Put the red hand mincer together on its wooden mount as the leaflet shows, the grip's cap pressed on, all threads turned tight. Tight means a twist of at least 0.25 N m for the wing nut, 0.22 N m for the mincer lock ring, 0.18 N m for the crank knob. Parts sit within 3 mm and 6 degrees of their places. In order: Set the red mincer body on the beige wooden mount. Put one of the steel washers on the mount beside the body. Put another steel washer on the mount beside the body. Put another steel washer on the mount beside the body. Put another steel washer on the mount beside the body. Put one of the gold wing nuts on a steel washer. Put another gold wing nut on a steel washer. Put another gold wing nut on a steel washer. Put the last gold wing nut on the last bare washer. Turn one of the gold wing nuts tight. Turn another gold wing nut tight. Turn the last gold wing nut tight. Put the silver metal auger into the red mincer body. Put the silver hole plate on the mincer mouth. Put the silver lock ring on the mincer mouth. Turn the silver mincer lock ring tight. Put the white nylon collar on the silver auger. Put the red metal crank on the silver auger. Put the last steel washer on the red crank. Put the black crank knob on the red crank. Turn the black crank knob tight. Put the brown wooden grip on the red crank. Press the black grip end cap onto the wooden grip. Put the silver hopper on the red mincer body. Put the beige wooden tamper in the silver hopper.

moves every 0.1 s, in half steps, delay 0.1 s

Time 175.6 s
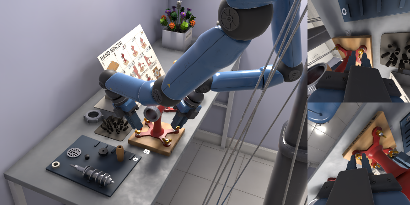C534 R524716522462592506412466467020e625649525 L486713515545589493437538568020e512636464

R502500500465590504500 L500516500502504498500
R502500500465590504500 L500508502521538497500
R502502502463590506500 L500502502537574494500
R504502503463590506500 L502500500546590493500
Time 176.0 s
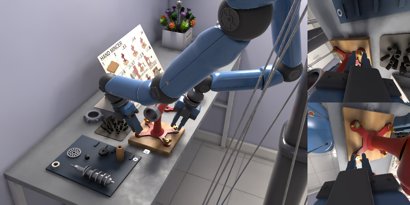C534 R524716522462592507413462530020e624649526 L486716515546589493445534576020e511635465

R504500501463590506500 L500498500548592494500
R502500498463590506500 L500500500548592494500
R500502498463590504500 L500500502548592492500
R500502498465590504500 L500500502546592491500
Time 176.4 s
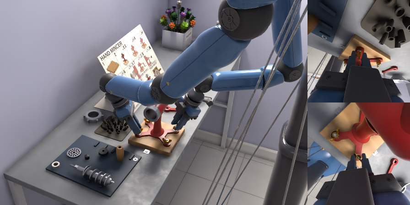C534 R524716523462592506457476587020e625649525 L486716515545589493511502599020e511636465

R500500500464590506500 L500500502546592493500
R500500500462590508500 L500500502548592494500
R500500500463588506500 L502500500548592492500
R500498500464588506500 L502498498546592491500
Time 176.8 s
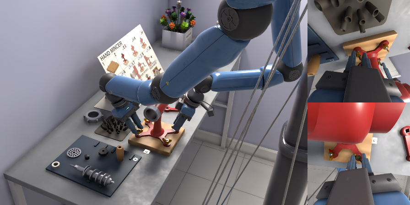C534 R524716523463593506532507595020e625649525 L486716515545589493576466556021e511635465

R498498500466584507500 L500500498542586493497
R498498502479552505500 L498500498527552496500
R500498502494518501500 L498502498510518500500
R500498502500504500500
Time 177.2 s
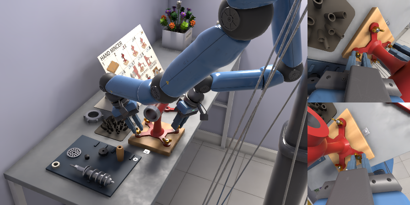C534 R524716522462592506571525566020e625649525 L486716515545589493589455504021e511635465

hold
hold
hold
R500480500506484499500
R500464500514466498500 L500496498498498500500
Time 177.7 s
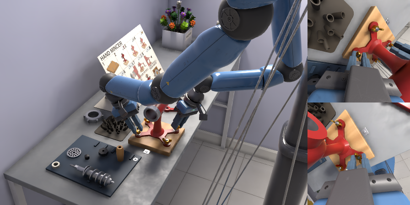C534 R524716523463593506570524567020e625649526 L486716515545589493589455503018e511635465

R500474500523440496500 L500478498492486501503
R500492500534418493500 L498462500483468503500
R498498500537410494500 L500472500471442505500
R500500500537408494500 L502490500459418505500
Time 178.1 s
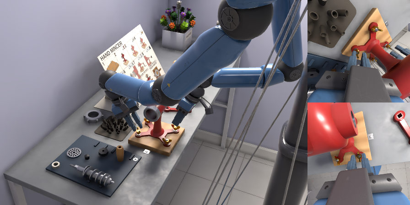C534 R524711523463593506537509593020e625649525 L486712515545589493588456517018e512637463

R500500500537408494500 L502498500452408506500
R500500500537408494500 L500500500452406508500
R500500500537408494500 L500500500452404508500
R500500500538408492500 L500500500452404508500
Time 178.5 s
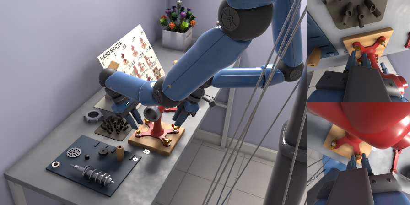C534 R524711523462592506468480593020e625649526 L486711515545589493556478580021e513637463

R500498500538406492500 L500500500452406506500
R500498500537408494500 L500500500452406506500
R500500500537408494500 L500498500450404508500
R500500498537408494500 L500498500450406508500
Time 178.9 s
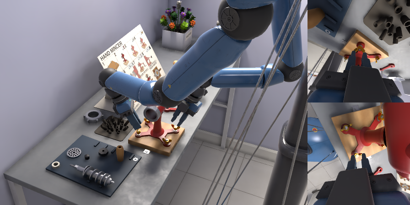C534 R524711523463593506417463541020e625649525 L486711515546589493488514598021e512637463

R500500500537408494500 L500500500452406508500
R500500500537406494500 L500500500452406508500
R500500500537406494500 L500500500452406508500
R500498500537408494500 L500500500452404508500
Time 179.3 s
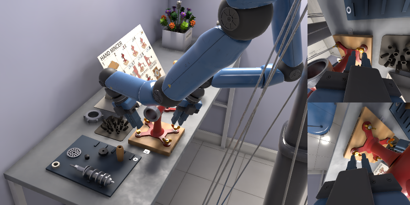C534 R524711523462592506412467466020e625649526 L486711515545589492427542555021e512637463

R500498500537408494500 L500500500452404508500
R500502500536414494500 L500502500456412507500
R502520500521446495500 L500520500473446504500
R500536500504488499500 L500538500494488501500
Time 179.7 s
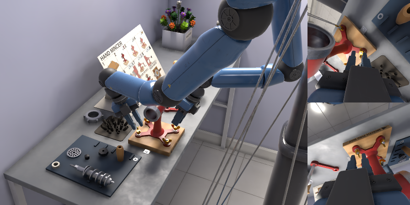C534 R524711523462592506455488411020e625649525 L486711515545589493412543479021e512637463

R500526500485540504500 L500528500516534499500
R500508500468578507500 L500510500537570496500
R500500500463594506500 L500500500544586493500
R500498498461596506500 L500500498544588493500
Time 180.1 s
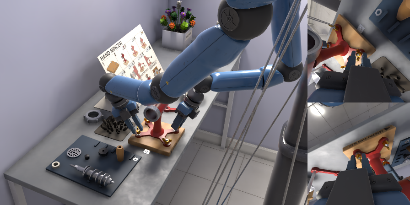C534 R524716523462592506430476432020e624649525 L486716515545589493412546510021e511635465

R500500500461596506500 L500500498546588493500
R502500502461598506500 L498502498546588493500
R502500500463598506500 L498502500546588493500
R502502500463596506500 L498500502546588493500
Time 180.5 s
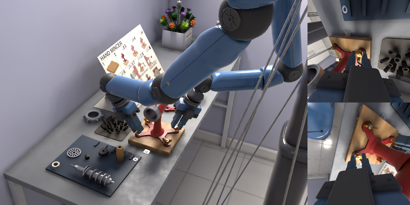C534 R524716522462592506407463495020e624649525 L486716515545589493438537569021e511636465

R502502502461596506500 L500500502544588493500
R504502503461598506500 L500500502544588493500
R502502500461598506500 L500500502546588493500
R502502500461596506500 L500500502546588493500
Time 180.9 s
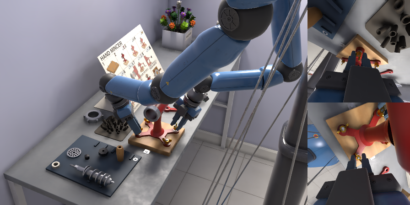C534 R524716523462592507434468568020e624649526 L486716515545589493499509600021e511635465

R502500500460596508500 L502500500546588493500
R500500500460598508500 L502500500546588493500
R500500498460596508500 L502500500544588493500
R500498498460596508500 L500498500544588493497
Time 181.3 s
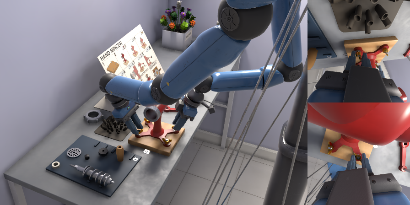C534 R524716523463593507501493600020e625649526 L486716515545589493561475575021e511636465

R500498500461596506500 L500498498544588491496
R498498502463590506500 L500500498542582493509
R498500502477556504500 L498500498525552496500
R500500500494520501500 L498500498508518499500
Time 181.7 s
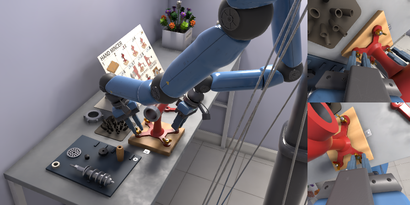C534 R524716523463593506565522572020e625649525 L486716515546589493589455512018e511635465

R500500500500504500500
hold
L500500500500500500500
hold
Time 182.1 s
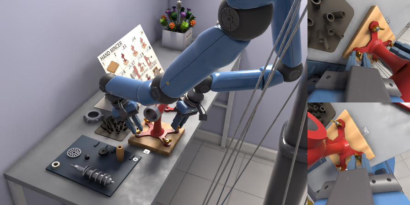C534 R524716522463593506572524565020e624649526 L486716515545589493589455503020e511635465

hold
R500480500506484499500
R500462500514466498500 L500496500498498500500
R500472500523442496500 L500478500492486501500
R500492500534418493500 L500462500485468504500
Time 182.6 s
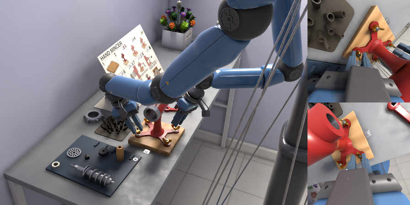C534 R524711523463593506552515584020e625649526 L486714515546589492589455509020e511636465

R500498500537408494500 L502472500471440505500
R500500500537408494500 L502490498457418505500
R500500500537408494500 L500498500452408506500
R500500500537408494500 L500500502452406508500
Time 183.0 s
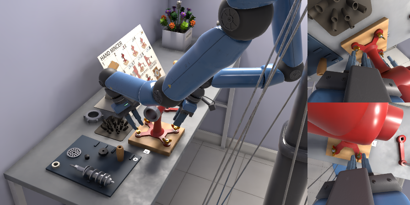C534 R524711523462592506485487598020e625649526 L486711515546589493569470566020e512637463

R500500500537408494500 L500500500452406508500
R500500500537408494500 L500500500452406508500
R500500500538408492500 L500500500452406508500
R500498500538408492500 L500500500452404508500
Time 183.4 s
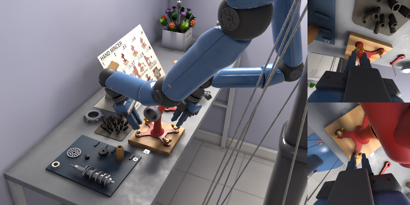C534 R524711523462592506431468565020e625649526 L486711515545589493516500599020e513637463

R500498500537408494500 L500500500452404508500
R500500500537406494500 L500500500452406506500
R500500500537406494500 L500500500452406506500
R500500500537408494500 L500498500452404508500
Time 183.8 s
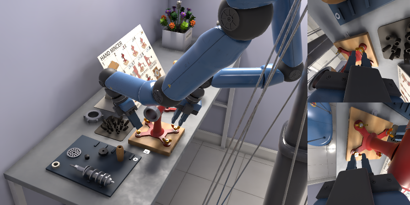C534 R524711523462592506408464484020e625649525 L486711515546589493440537571020e512637463

R502500500537408494500 L500498500452404508500
R502500498537408494500 L500500498452406508500
R500498500537408494500 L500500498452406508500
R500502500536414494500 L500504500454412507500
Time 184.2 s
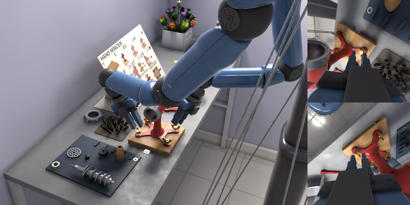C534 R524711523462592506442482421020e625649526 L486711515545589493411545497020e513637463

R500520500521446495500 L500522500471446503500
R500536500504488499500 L500538500494488501500
R500526500485540504500 L502528500519534497500
R500508500468578507500 L500508502537570494500
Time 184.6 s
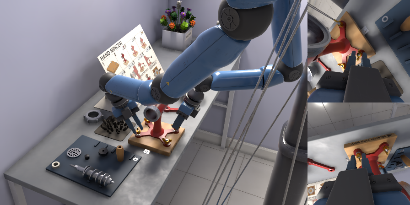C534 R524716523463593506457489411020e625649525 L486716515546589493413543476020e511636465

R500500500463594506500 L500500500543586495500
R500498500461596506500 L500500498545588495500
R500498500460596508500 L498500498546588493500
R502500502461598506500 L498502500544588493500
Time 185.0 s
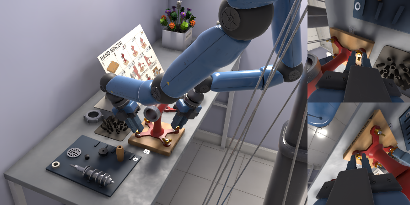C534 R524716522462592506410464476020e625649525 L486716515545589493427541555021e511635465

R502502502461598506500 L498502500544588493500
R500502502461596506500 L498500502546588493500
R502502500461596506500 L500500502546588493500
R502500500461596506500 L500500502544588493500
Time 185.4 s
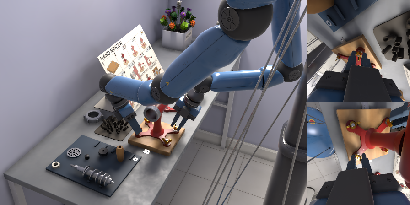C534 R524716523462592506423465553020e625649525 L486717515545589493482517597021e511636465

R502500500461596506500 L500500500544588493500
R502502500461598506500 L500500500546588491500
R500500498461598506500 L502500500546588491500
R500500498461596506500 L500500502546588493500
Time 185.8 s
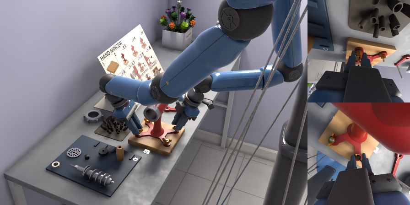C534 R524716523463592506474483595020e625649525 L486717515546589493540487591021e511635465

R500500498460596508500 L500500502546588493500
R500500500460596508500 L502498500544588493497
R498500500461596506500 L500498498544588493509
R498498500464590506500 L500500498542582493500
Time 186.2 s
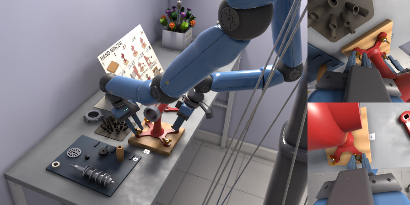C534 R524717523463593506553516583020e624649525 L486716515545589493586458528021e511635465

R500498500479556505500 L500500498525552496500
R500498502492520501500 L498502498508518499500
hold
hold
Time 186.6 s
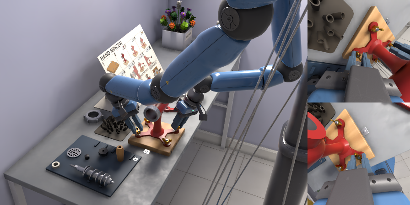C534 R524716522463593506572525565020e624649525 L486716515546589493589454503020e510635465

hold
hold
R500480502508484499500
R500464500514466498500 L500498498498496502500
R500474500525442496500 L500480498491484503500
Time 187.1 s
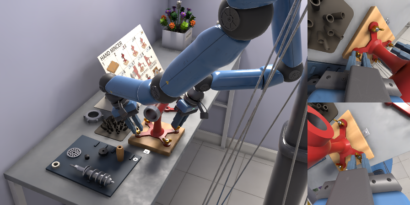C534 R524712523463593506563520575020e625649525 L486716515545589493589455504020e511635465

R500492500533418495500 L498462498483468503500
R500498500536410494500 L500472500471442505500
R500498500537408494500 L502490500459418505500
R500498500537406494500 L500498500452408506500
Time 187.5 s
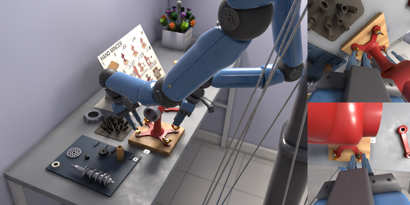C534 R524711523463593506512498599020e625649525 L486711515545589493583461541020e513637463

R500500500537408494500 L498500500452406508500
R500500500537408494500 L500500500452404508500
R500500500537408494500 L502500500452404506500
R500500500537408494500 L500498500452406506500
